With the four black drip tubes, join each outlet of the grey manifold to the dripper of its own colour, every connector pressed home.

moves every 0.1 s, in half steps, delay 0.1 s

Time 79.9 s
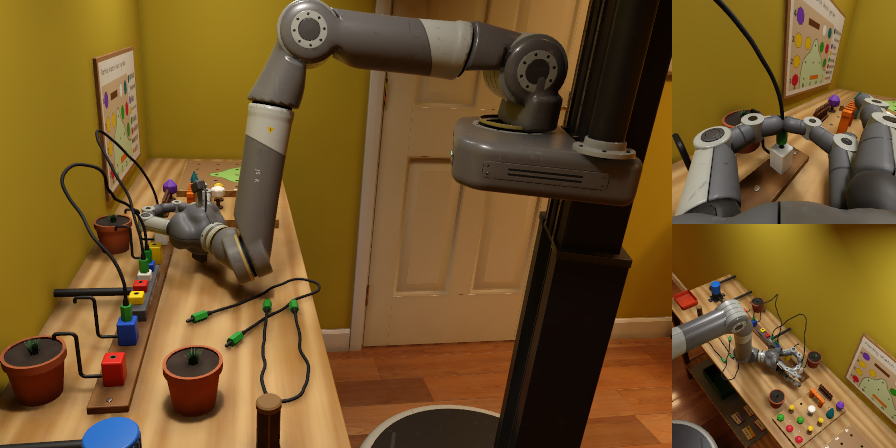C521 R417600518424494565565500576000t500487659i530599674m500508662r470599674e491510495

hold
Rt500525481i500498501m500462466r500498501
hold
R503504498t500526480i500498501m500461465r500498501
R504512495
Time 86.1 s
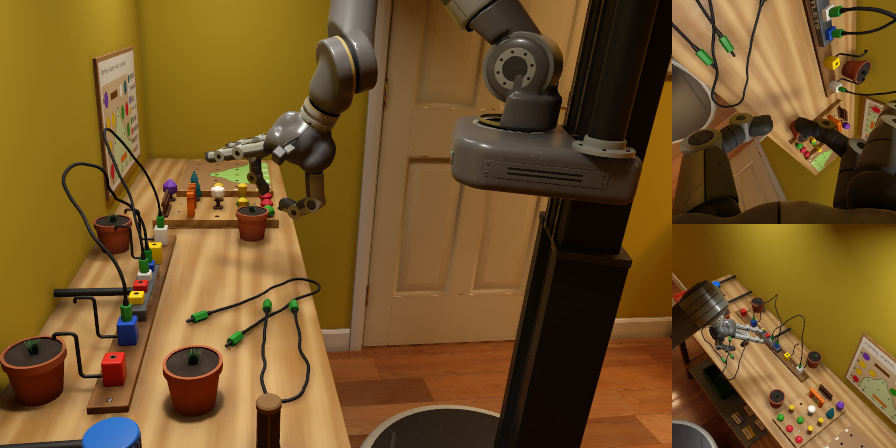C521 R480579478461588526417454531026t500474658i530625657m500524660r470625657e524450531

R522500458494452469500e488540552
R526506456491450471500e482552554
R526520456489448472500e472568552
R523552460488450475500e455590543
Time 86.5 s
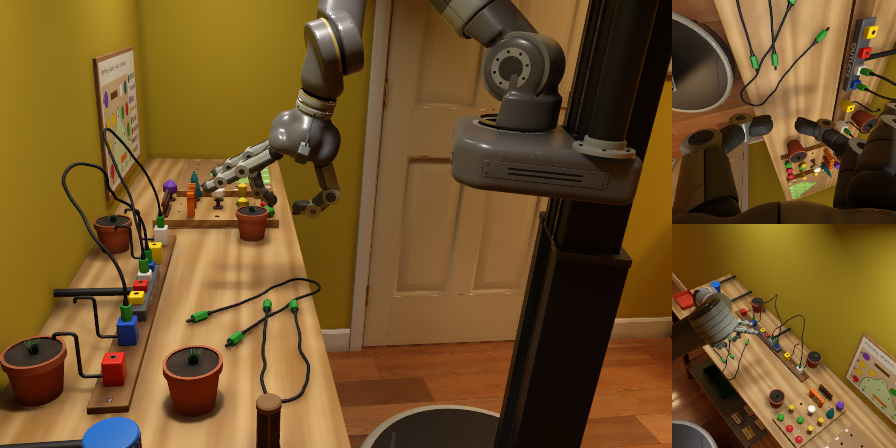C521 R485579470475596513403474503026t500474658i530625657m500524660r470625657e522459541

R520580466488456479500e447604532
R512596477490472487500e451598514
R508596489495488496500e460582502
R503574498e473558497
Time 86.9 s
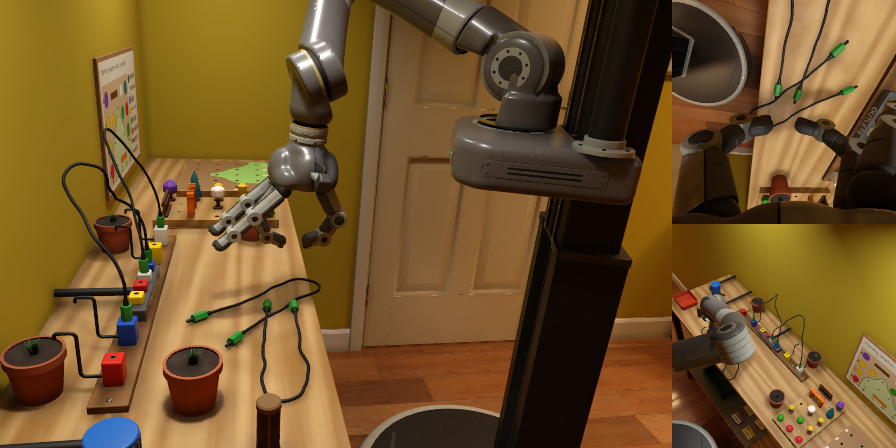C521 R490595460491600498405491469026t500474658i530625657m500524660r470625657e511479548

R501548502
R501524502
R501508502500500500500
hold
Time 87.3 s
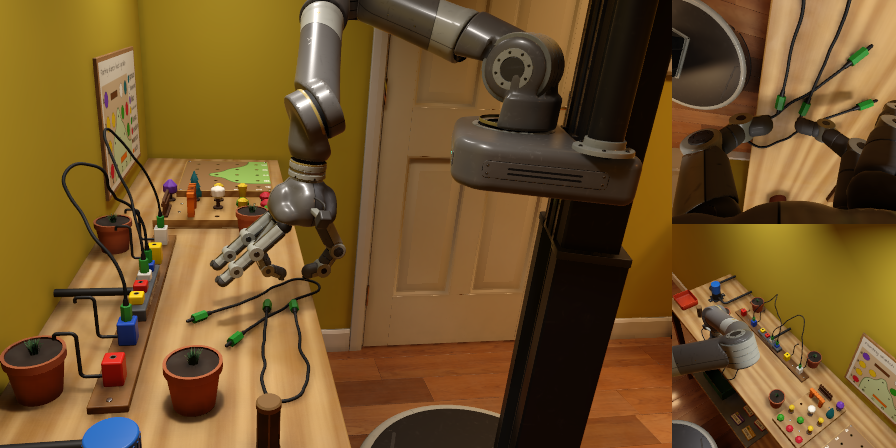C521 R491607460492600497406491467026t500474658i530625657m500524660r470625657e507488547

hold
hold
R502510492
R503520485500498500500
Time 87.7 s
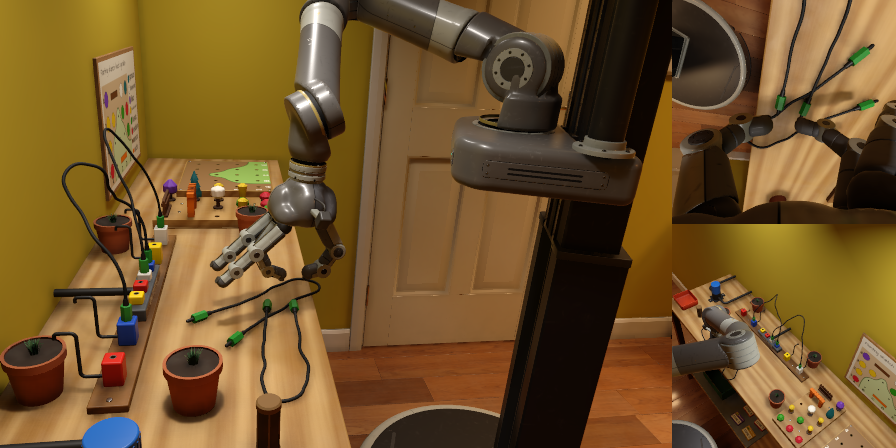C521 R491607460492600497406491467026t500474658i530625657m500524660r470625657e507488547

R504532479500496500500
R506540478500496500500e479536482
R505544484e481542486
R502542492500498500500
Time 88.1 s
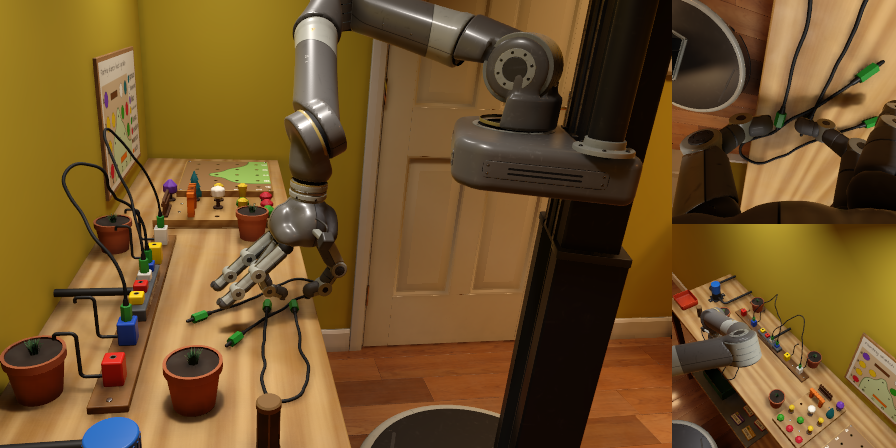C521 R492615456492600497407491465026t500474658i530625657m500524660r470625657e503494543

R503532496
R502520499
R500508500
R500502500
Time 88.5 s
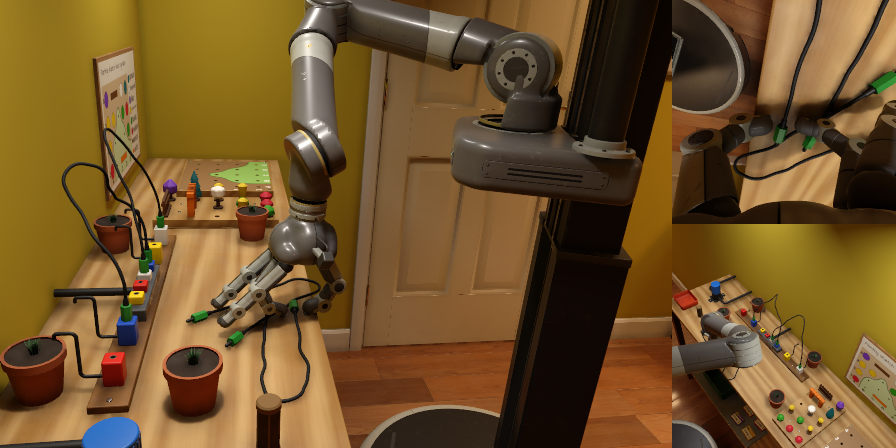C521 R492621455492600497407492464026t500474658i530625657m500524660r470625657e500500541

R500502500
hold
Rt500500501
hold
Rt500503501m500496500
Rt500504501m500495500
Rm500495500
Rt500504500m500495500
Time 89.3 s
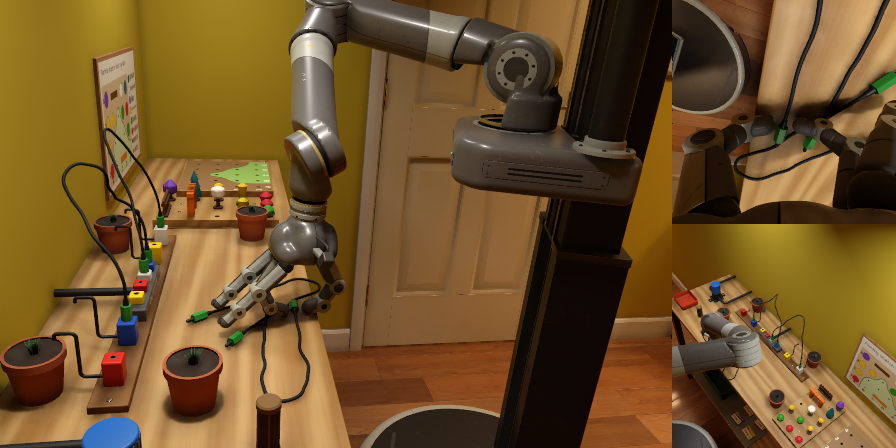C521 R492621455492600497407492464020t500477658i530625657m500520660r470625657e500500541

Rm500495500
Rt500503500m500495500
Rt500503500m500495500
Rt500503501m500495500
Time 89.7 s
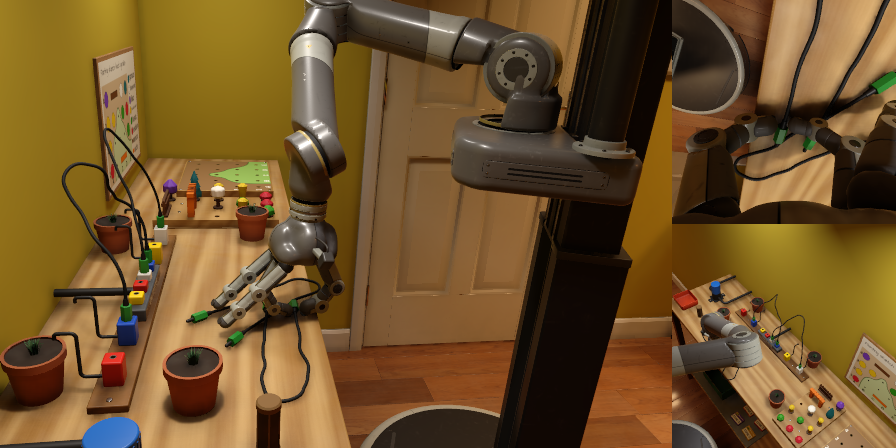C521 R492621455492600497407492464011t500480658i530625657m500515660r470625657e500500540

Rt500504501m500495500
Rt500501500m500499499
Rt500501499i500499501m500495497r500498501
Rt500501498i500497503r500496503
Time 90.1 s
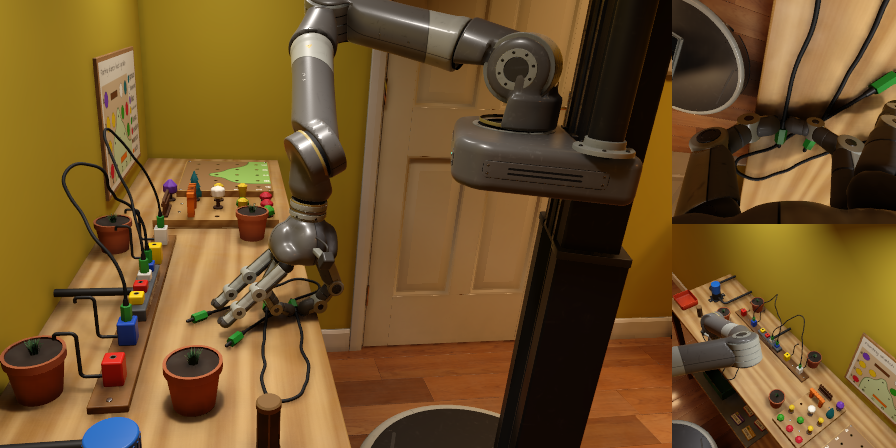C521 R492621455492600497407492464005t500483658i530625657m500512660r470625657e500500541

Rt500502499i500495504m500495498r500494505
R500498500t500503499i500494505r500494505
R500494500i500494505r500493506
Ri500492506r500492506
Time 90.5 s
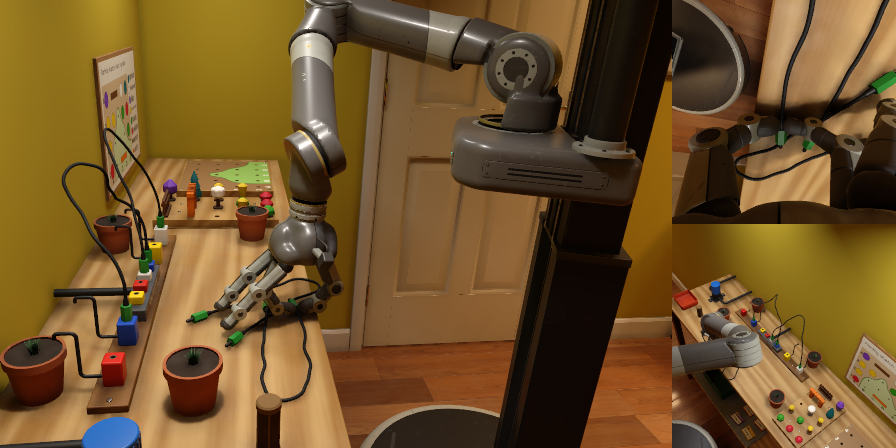C521 R492621455492600497407491464002t500483657i530620661m500509659r470619661e500500540

Rt500503499i500492506m500497499r500492506
Ri500493505m500496499r500492505
Rt500503499i500492505r500492505
R500496500t500504498m500494497r500493504
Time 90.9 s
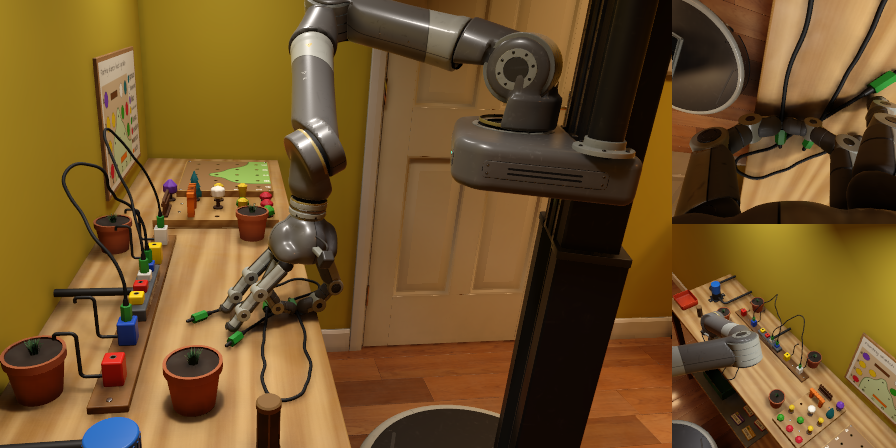C521 R492621455492600497407491464001t500484657i530612667m500508659r470610668e500499541

R500474500t500505498i500497502m500493497
R500446500t500506497i500499500m500492496r500499500e513462507
R498414497500508504500m500491495r500502499e522436506
R494390494502518508500t500507497m500490495r500503498e529408495
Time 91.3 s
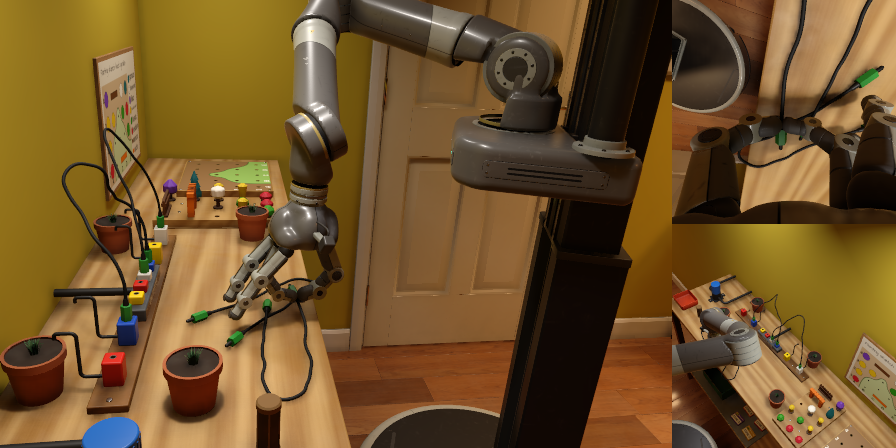C521 R492615455492600497407491464000t500485657i530606671m500508660r470604672e502495541

R490378487502530512500t500507496i500502499m500489494r500503498e536390478
R487378480501544518500t500508496i500503499r500503498
R485388477499552523500i500503498m500487493r500503498
R483396473499556526500t500509495i500502498m500487492r500503498e552390434
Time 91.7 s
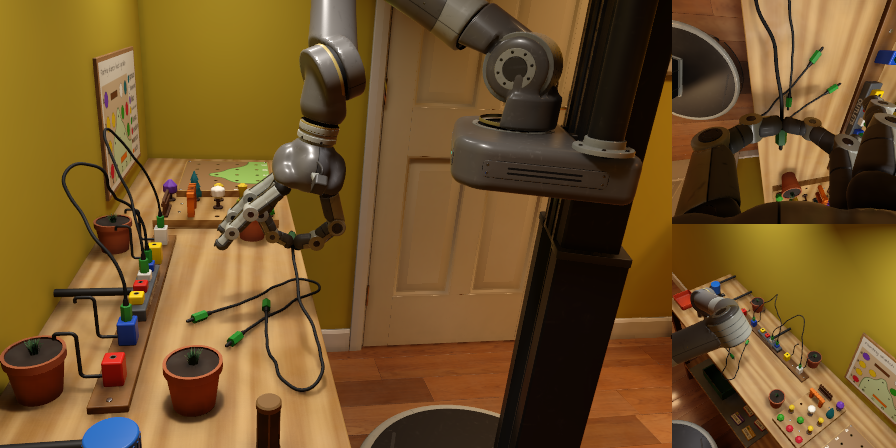C521 R489586452479598501403479492000t500485658i530608669m500508660r470607670e510471537

R483402473494556526500i500502498m500485491
R479404475492556527500t500510494m500484490r500502499
R479410475490556531500
R478422469488554532500t500511494m500483489e561436429
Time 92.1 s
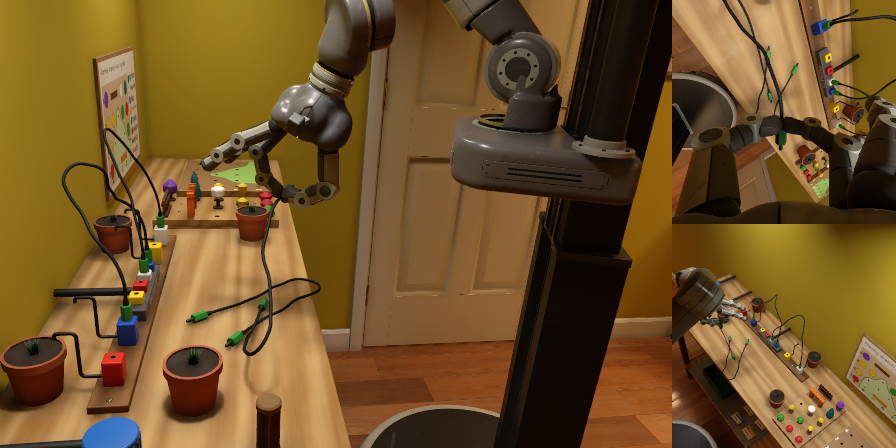C521 R484564446461592510415460534000t500485658i530610668m500507660r470610668e524448522

R473444465484550532500e541460429
R465468462482548533500t500512493i500500501m500482488r500499501e517480424
R461492460482546533500e493502422
R459512456482542533500t500513493i500498501m500480487r500498501e476520420
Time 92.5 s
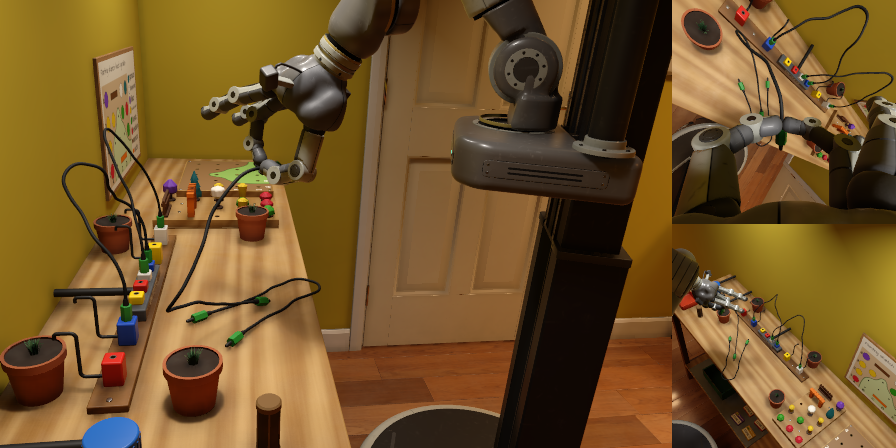C521 R478553440447583517442450564000t500486658i530611667m500508660r470611668e533438506

R457530455479536532500t500513492i500499500m500479486e462534420
R456542454479534532500e454546418
R455550452477534533500t500514491i500499501m500478484r500499501e454558413
R452556447474534535500e458566409
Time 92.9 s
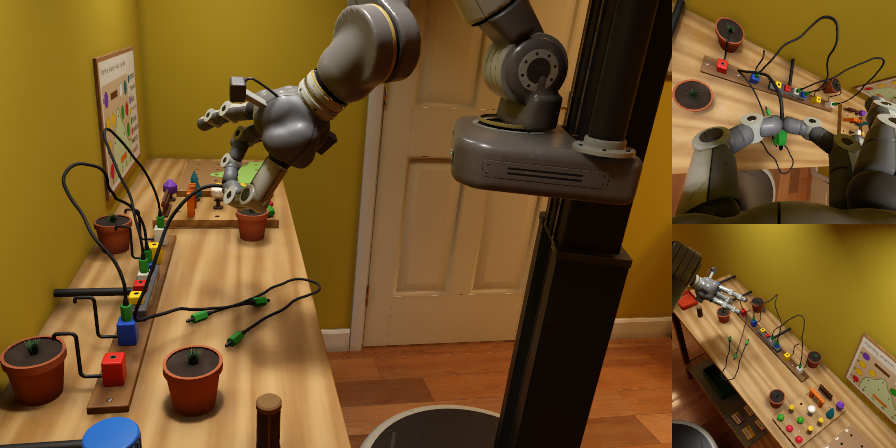C521 R467560429433570524482453586000t500486658i530610668m500508661r470609669e525445488

R449558446470534537500t500515491i500497502m500476484r500498501e463574406
R446560445469532538500e470582405
R440564442466530542500t500516490i500498501m500475482r500498501e474592405
R433568441464528543500e478604407
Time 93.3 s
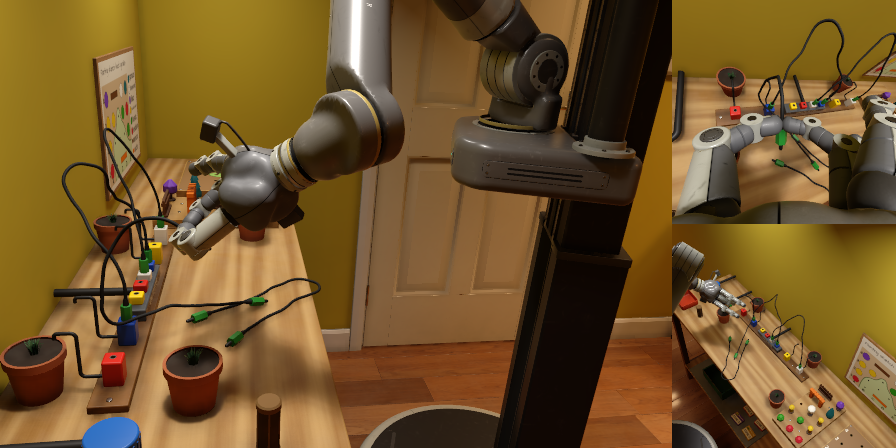C521 R455572417422555530517473595000t500486659i530607670m500507661r470607670e517461468

R420568446469522535500t500517489i500499501m500473480r500499501e479608425
R409564457476516527500e478606448
R418562472485506515500t500518488i500498501m500472479r500498501
R435562486496500505500
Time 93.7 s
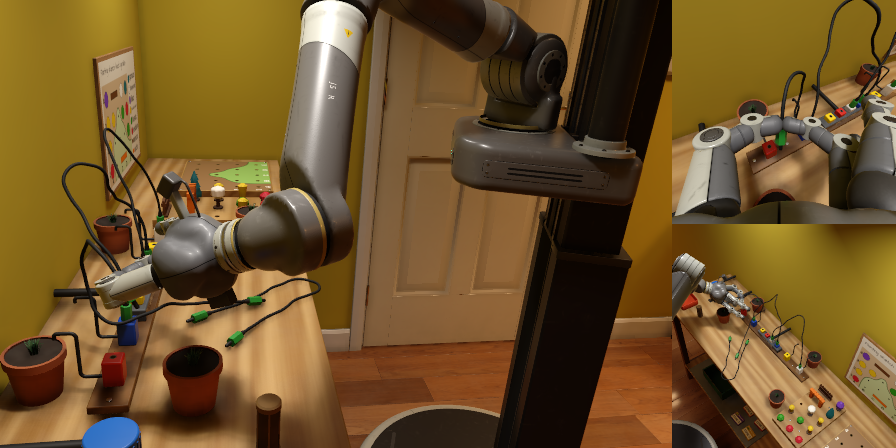C521 R439583406416542533536498593000t500486659i530606671m500507661r470606671e512484451

R460552497t500519487m500471477r500498501
R478542501i500499501m500470477
R490526503
R497510502500498500500t500520486i500498501m500469475r500498501
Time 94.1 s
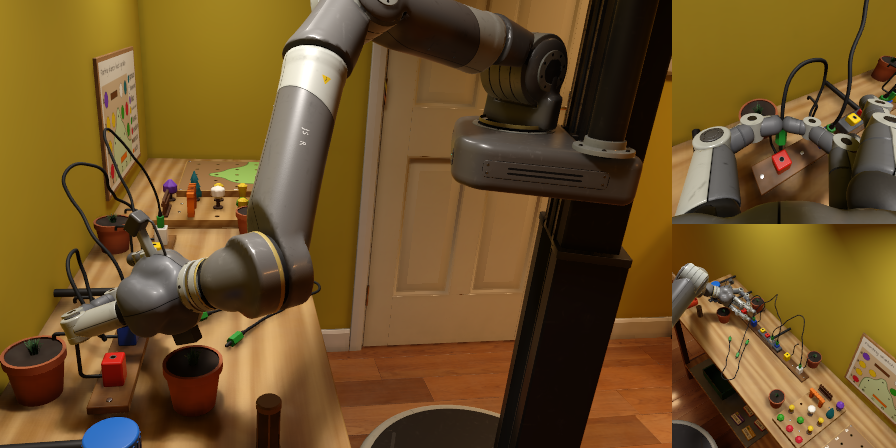C521 R429595404415541533537500593000t500486659i530604672m500507661r470604672e510497448

hold
Rt500521485m500468474r500498501
Ri500498501m500468473r500498501
hold
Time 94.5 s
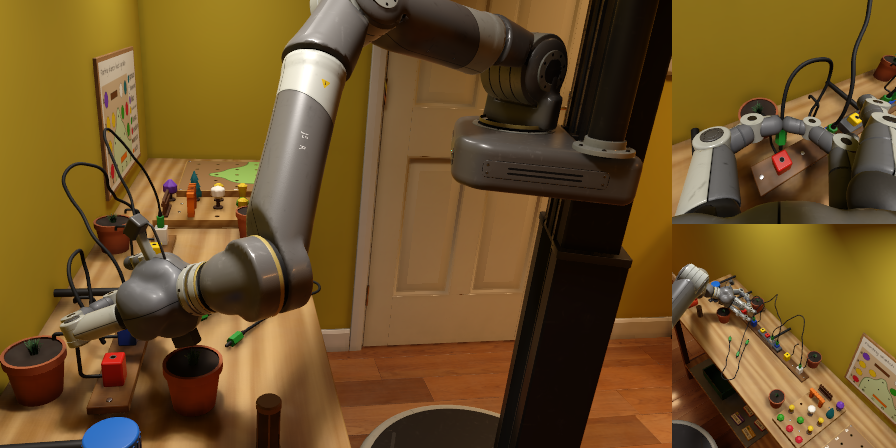C521 R428596404415540533536500593000t500486659i530602673m500507661r470602673e509498448

R501502502t500522484i500498501m500467472r500498501
R510512501
R516520500t500523483i500498501m500466470r500498501
R513518499
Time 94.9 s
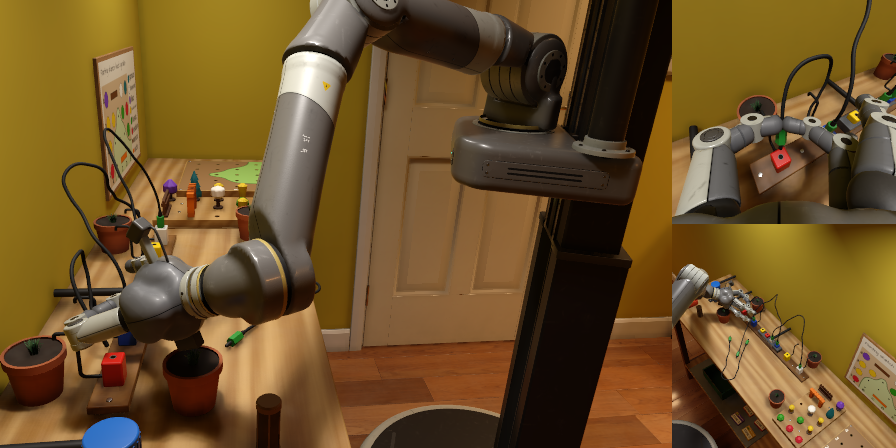C521 R430597404415541533536500593000t500486659i530600674m500507661r470600674e509498448

R507512501t500524483i500498501m500464469r500498501
R501510502
R498512501t500524482i500498501m500463468r500498501
R500512500t500525481i500498501m500463466r500498501
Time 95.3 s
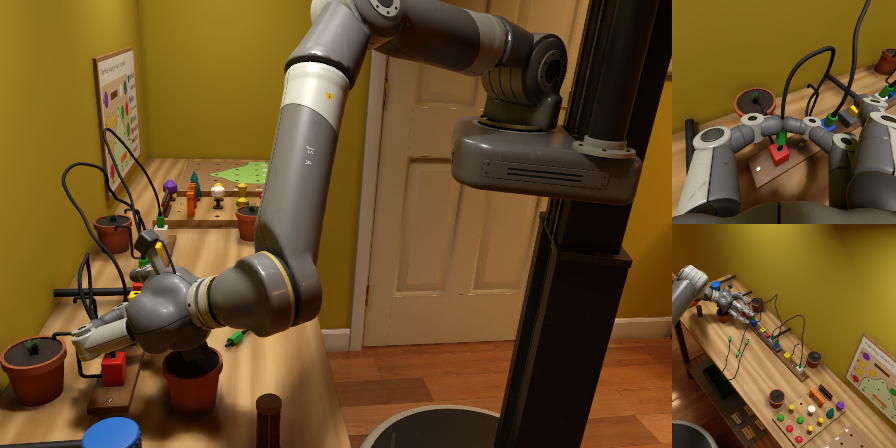C521 R431600404415540533536500593000t500487659i530599675m500508662r470599674e510500447

R504512500
R511508499t500526480i500498501m500462465r500498501
R516506496
R521506493
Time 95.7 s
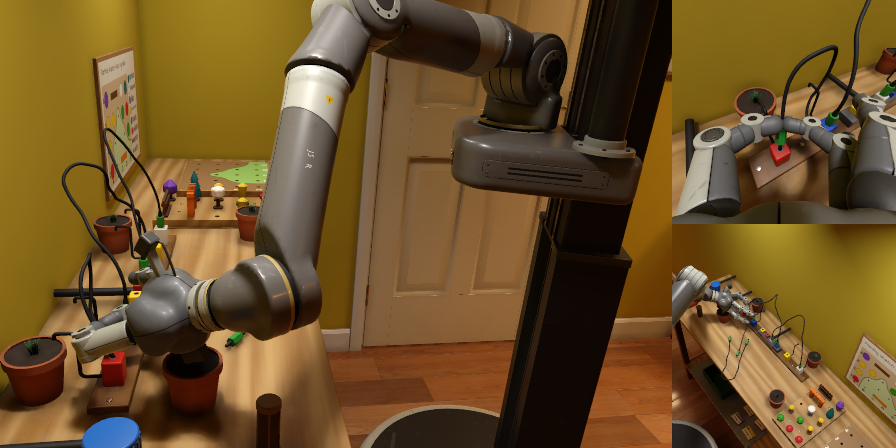C521 R431601404414540533536501593000t500487659i530597675m500508662r470597675e510501446

R526508493
R531510490i500498501m500461464r500498501e503504494
R534512488
R530512488
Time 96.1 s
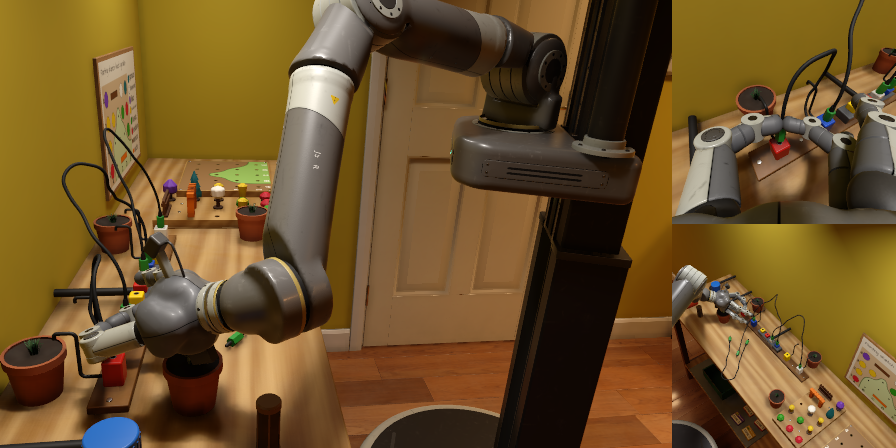C521 R434600403414539533536501593000t500486660i530596676m500508662r470596676e511501445

Rt500528478i500499500m500460463
hold
hold
hold
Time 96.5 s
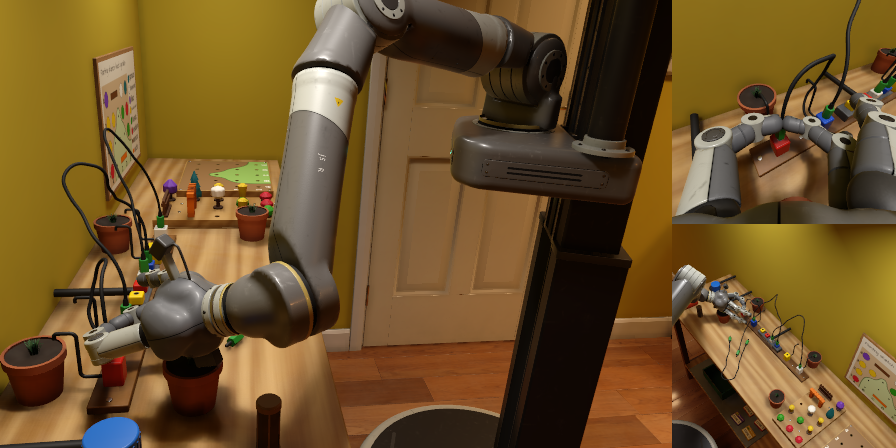C521 R435600403414538533536501593000t500486661i530594676m500508663r470595676e511501444

R520520491
R522526490
R521532493t500528477m500459461
R518534495
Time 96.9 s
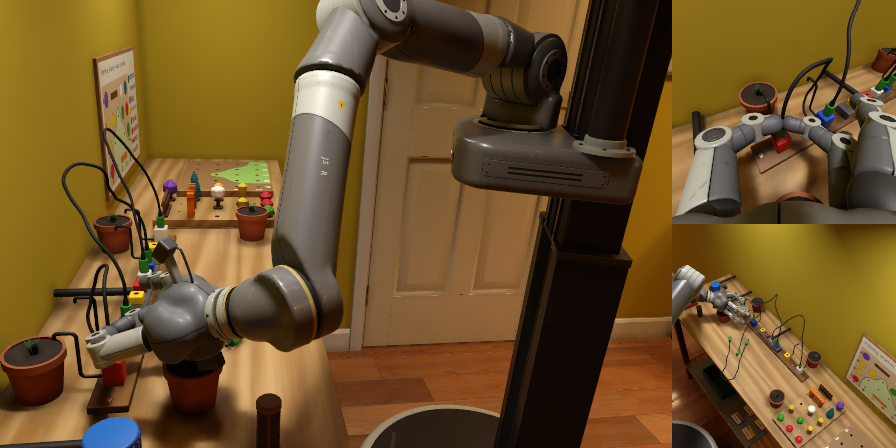C521 R436601402414538533536501593000t500487661i530594676m500508664r470595676e512502444

R515528498
hold
R515518498
R515510498
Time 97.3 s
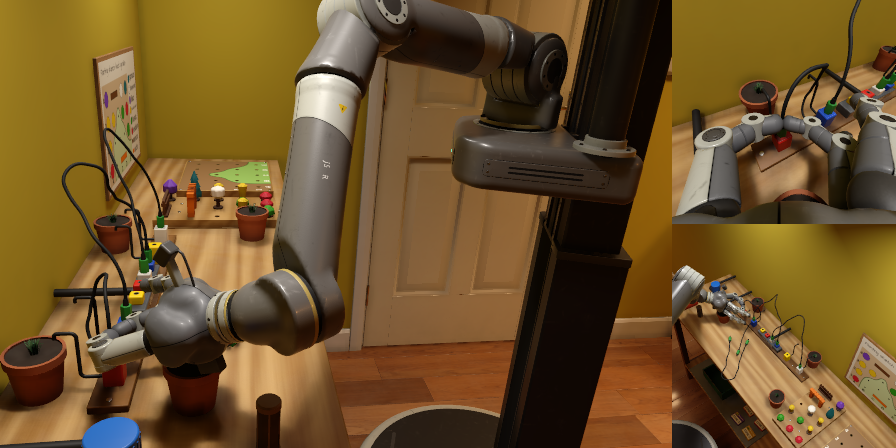C521 R436602402414538533536501593000t500486661i530594676m500508664r470595676e512502443

R515504498
R514500497
R514502497
R514504497
hold
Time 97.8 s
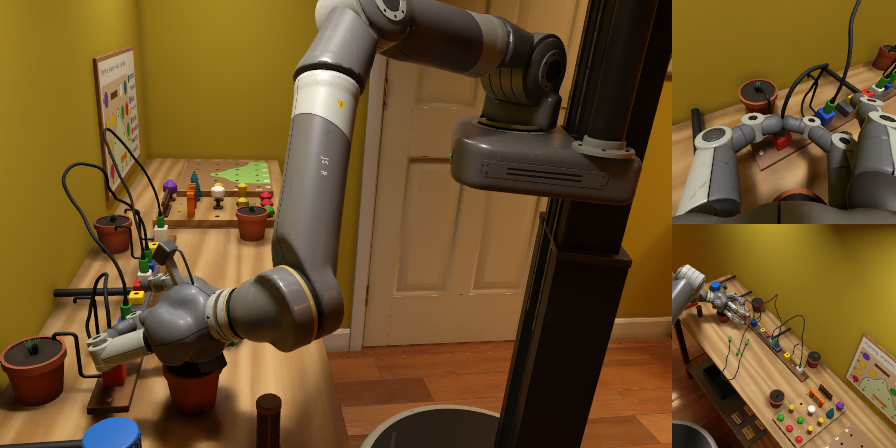C521 R437601402414539533536501593000t500486661i530594676m500508664r470595676e512501444

hold
R501498502500500500500
hold
hold
R503498498
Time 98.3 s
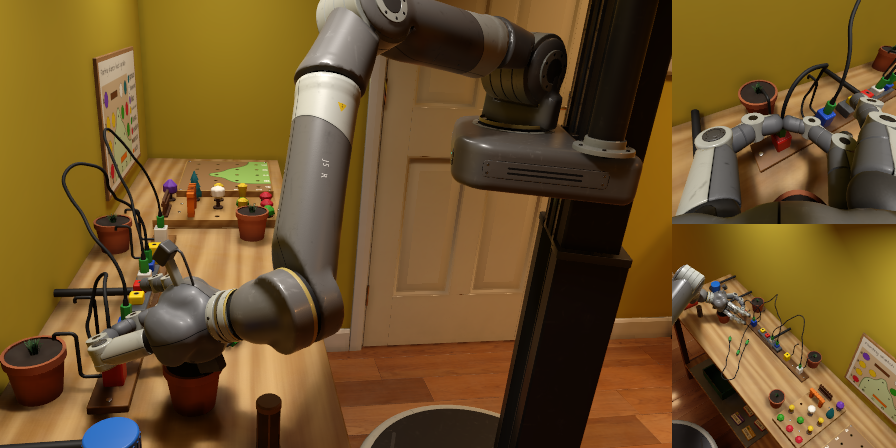C521 R436601402414538533536501593000t500486661i530594676m500508664r470595676e512501443

R501498502500500500500
hold
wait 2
R503500501i500501500m500460463r500501500
R508502498500500496500t500518485i500509495m500472474r500509496
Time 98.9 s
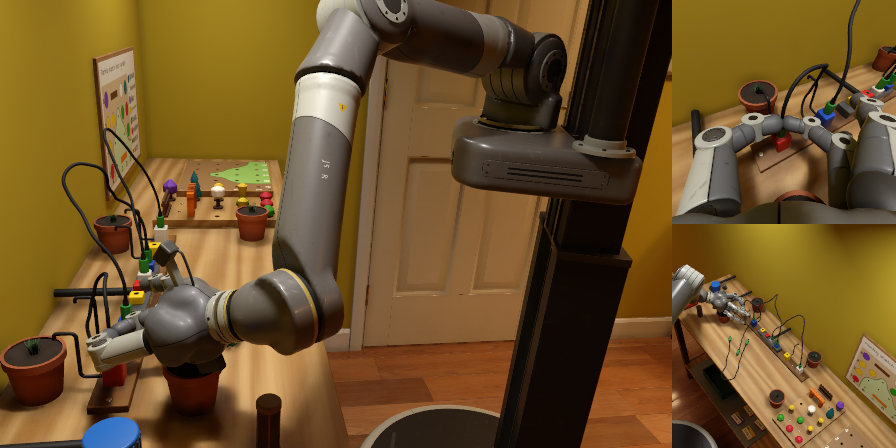C521 R436601402414538533536501593000t500486661i530594676m500508664r470595676e512502443

R514504497499500494500t500501493i500517491m500497490r500517491
R514504497t500489498i500527483m500514496r500524484
Rt500487499i500520487m500517497r500521485
R508502498t500486501i500514489m500518501
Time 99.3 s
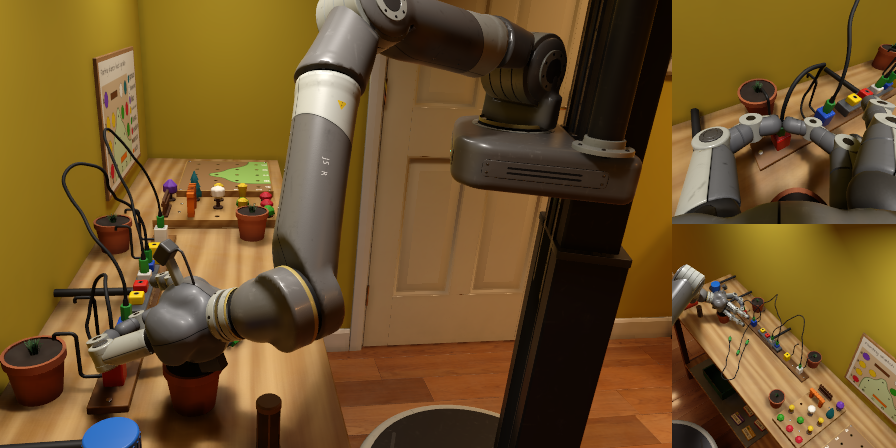C521 R437602402414540533536501593001t500484658i530611668m500509658r470610668e512501443

Rt500494499m500508501r500507494
R498500501m500502501
R498500501t500501499
Rm500499500
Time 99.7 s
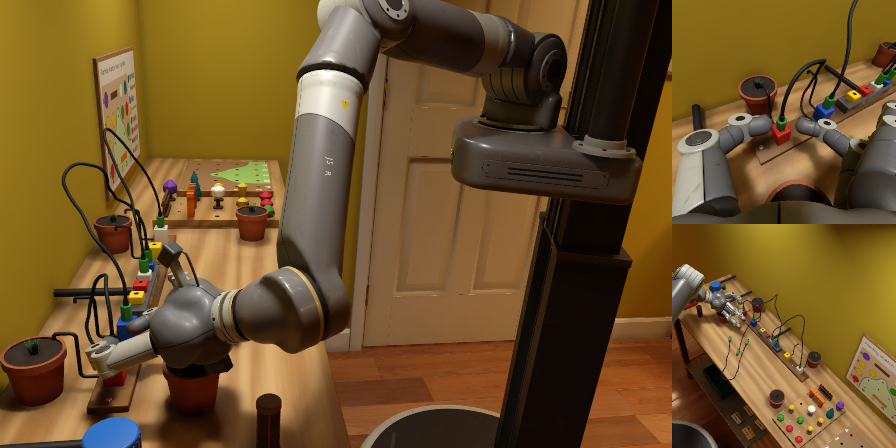C521 R438602401415540533536500593028t500473658i530624657m500525660r470624658e512501443

hold
hold
R504496500
R520484495
R539466492
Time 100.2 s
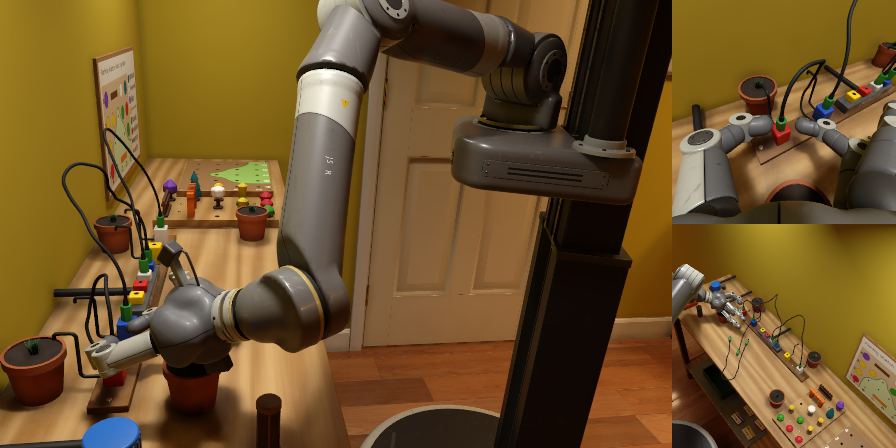C521 R439602401415540533536500593027t500474658i530625657m500524660r470624657e512501443

R554438495
R562420509502498495500
R555426538511492478500e501400555
R542444563520486461500e484404589
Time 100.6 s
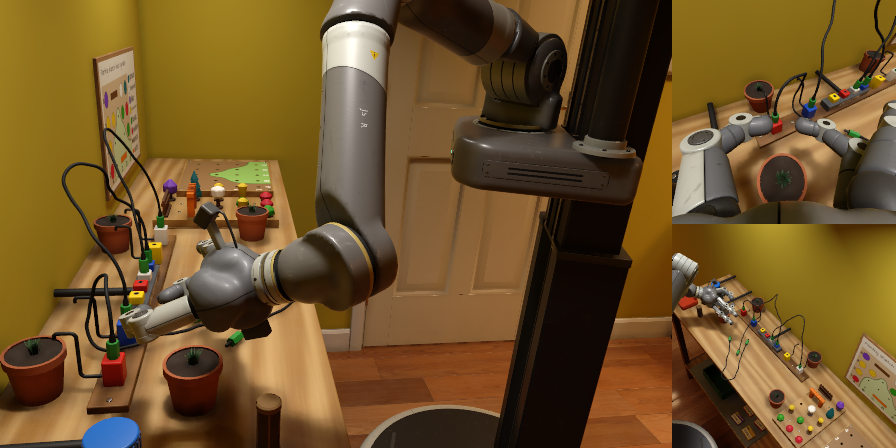C521 R451588401415543531533498594027t500474658i530625657m500524660r470625657e516487444

R528464574524480452500e477416607
R522476572523476451500e480432612
R520484569521472452500e483444613
R519488567518472454500e486456611
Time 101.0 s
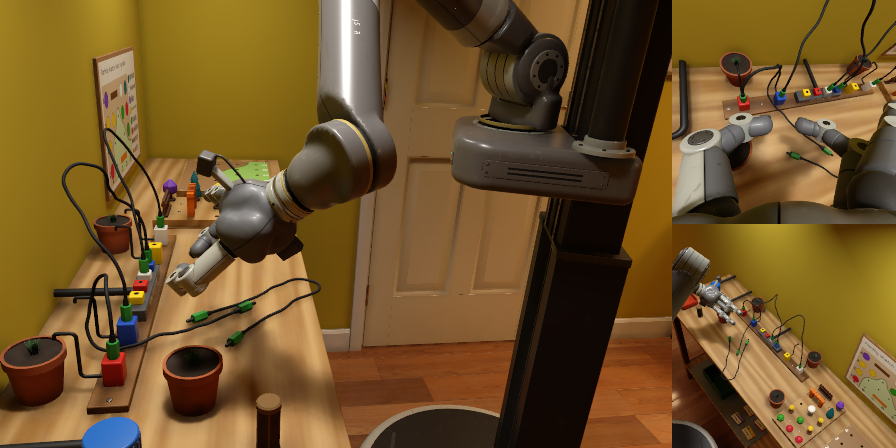C521 R458581415427563528516476596027t500474658i530625657m500524660r470625657e513468466

R516490565514472455500e490466609
R516492562512470456500e493474607
R516492562510468460500e495482606
R515494560508468461500e496492603
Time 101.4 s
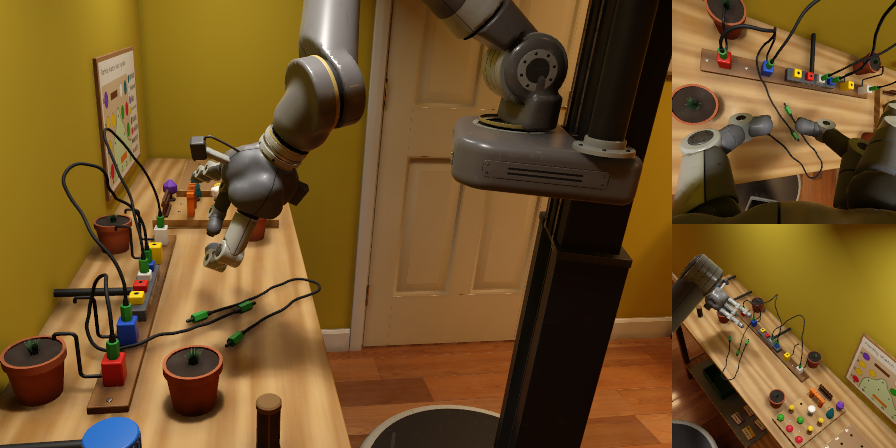C521 R463579430448583520480465591027t500474658i530625657m500524660r470625657e511460489

R514498561505468460500e498502602
R513500559504468461500e498512602
R515506560502466462500e495524601
R516518562500464463500e491538599
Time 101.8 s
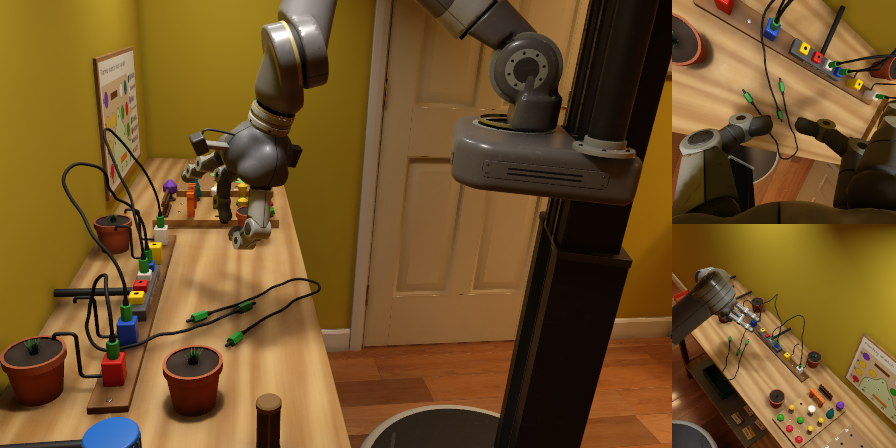C521 R467579443469594513448472581027t500474658i530625657m500524660r470625657e511460512

R514548561497464465500e482562595
R512576555496468468500e473582579
R508594535497478479500e468584545
R504598516500490491500e468572513
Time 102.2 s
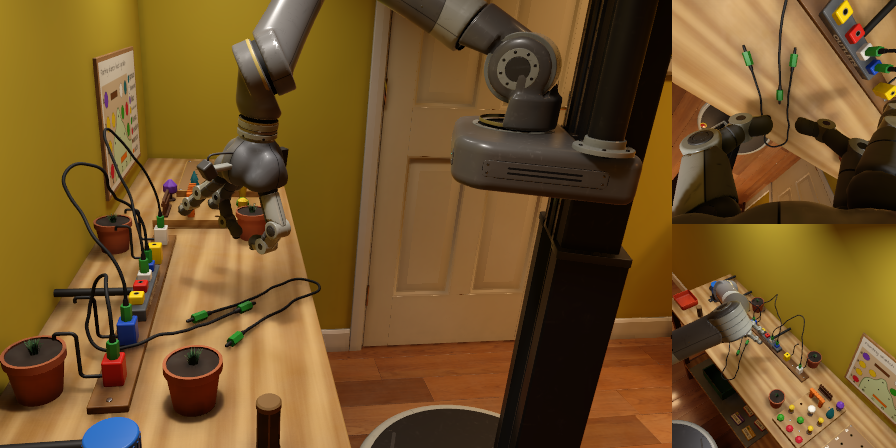C521 R471589455489599506426488566027t500474658i530625657m500524660r470625657e507473532

R504576503
R502548499500500500500
R500522500
R499508503
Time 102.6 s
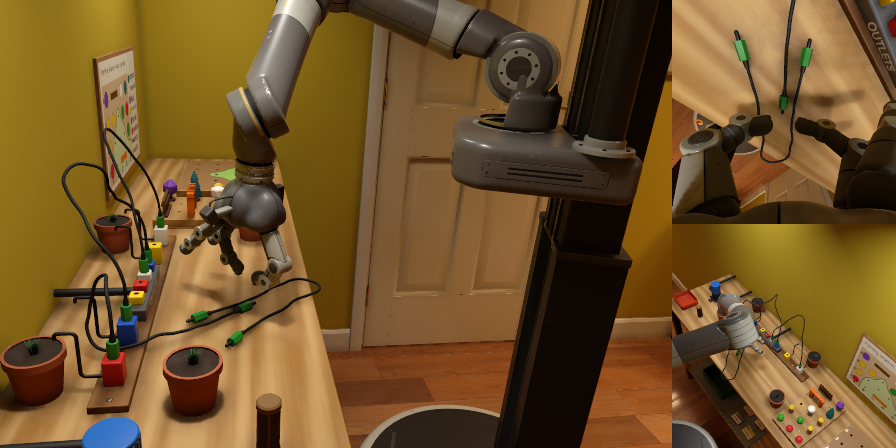C521 R472607456494600506422491563027t500474658i530625657m500524660r470625657e502485532

hold
hold
R499500498
R496508493
R491520489500502500500
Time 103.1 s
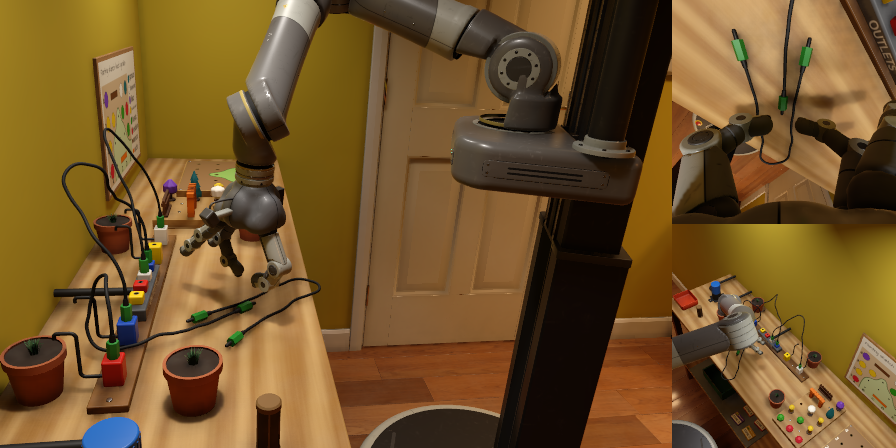C521 R471607457493600506423491563027t500474658i530625657m500524660r470625657e501485532

R487532484
R484540484500504500500
R490544487e484538484
R493542492e488536495
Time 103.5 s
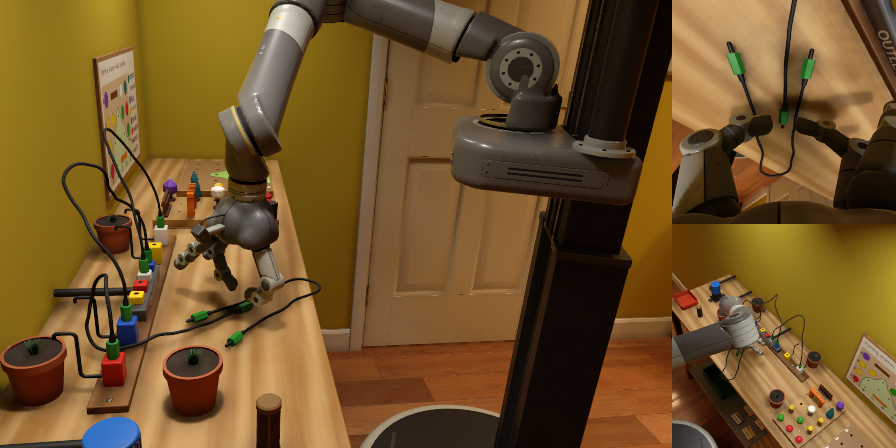C521 R469614453494600506424492564027t500474658i530625657m500524660r470625657e498490528

R498532497
R500520500
R500510500
hold
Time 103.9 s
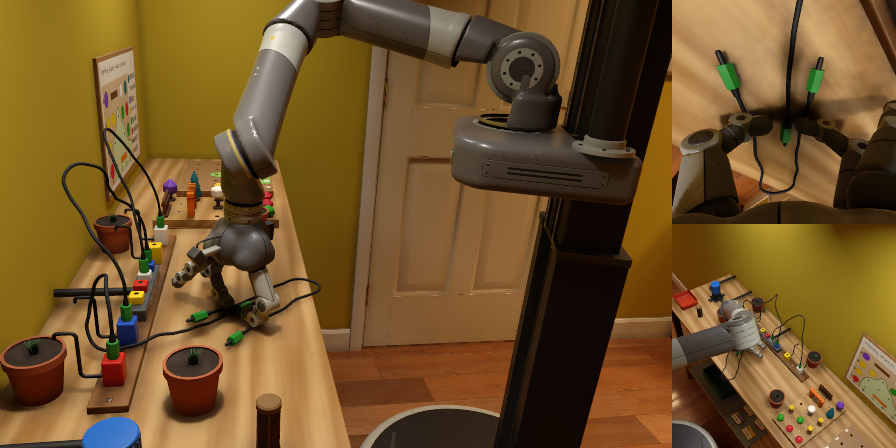C521 R468621452494600506424492564027t500474658i530625657m500524660r470625657e496496527

hold
R498502497t500504500m500495500
R498502492
Rm500495500
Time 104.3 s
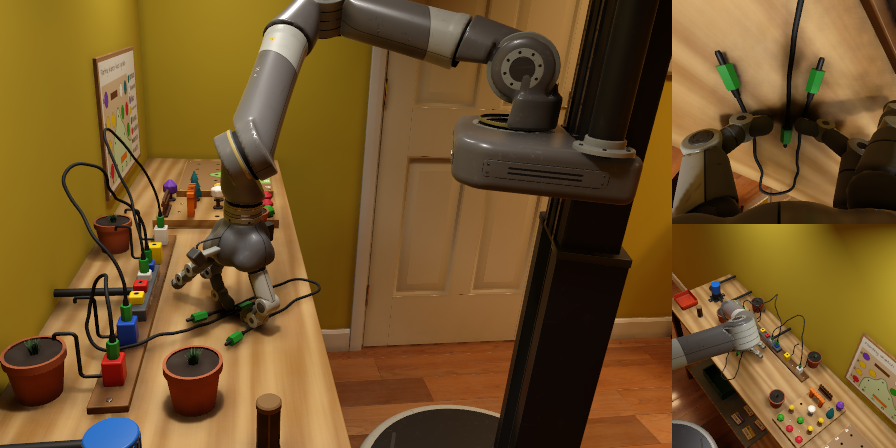C521 R468621452494600505424492564023t500475657i530625657m500522660r470625657e496497527

Rt500503500m500495500
Rt500503500m500495500
Rm500495500
Rt500504500m500495500
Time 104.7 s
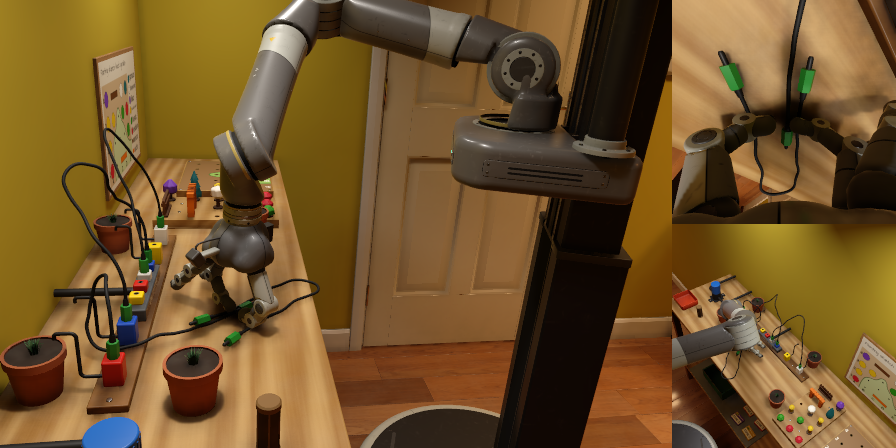C521 R468621451494600505424492564015t500478658i530625657m500517660r470625657e496497526

Rt500504500m500495500
Rt500504500m500495500
Rt500504500m500495500
Rt500504500m500495500
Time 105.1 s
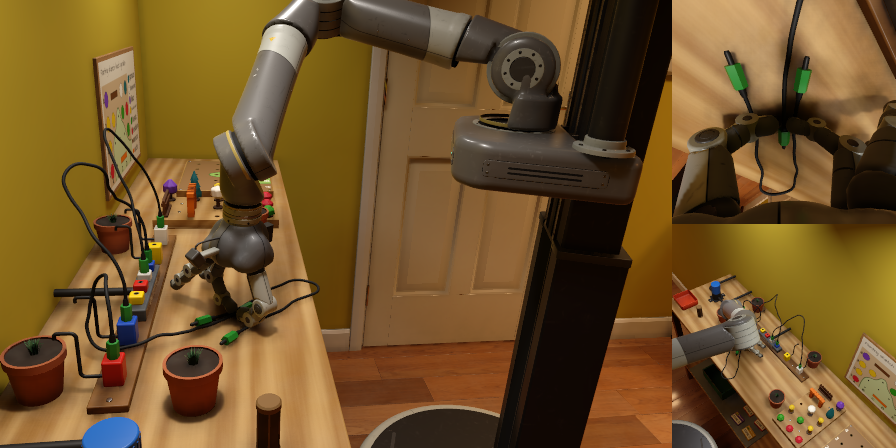C521 R468621451494600505424492564007t500481658i530625657m500512660r470625657e496497526

Rt500504500m500495500
R503500501t500505500m500495500
R503498501t500505500m500498500
Rt500502499i500499501m500496498r500499501
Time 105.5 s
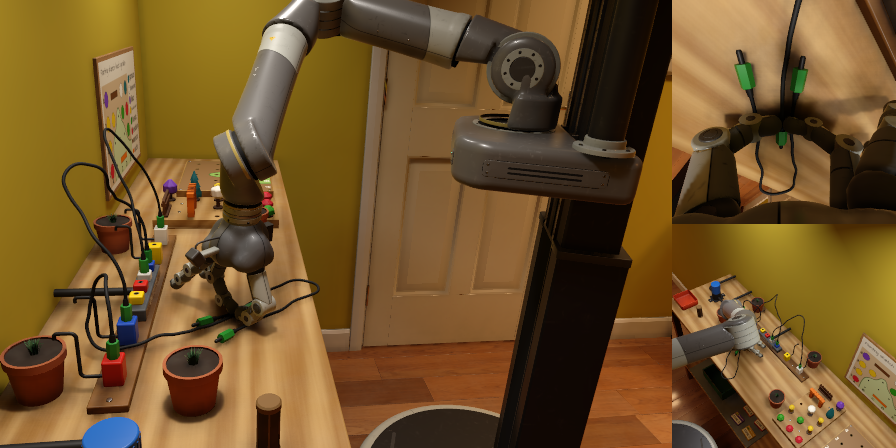C521 R468621451493600506424491564001t500485658i530625657m500509661r470625657e496496526

Rt500503498i500496504m500494497r500495504
R500500500i500494505m500493497r500493506
Rt500503498r500493506
Ri500496504m500493496r500493505
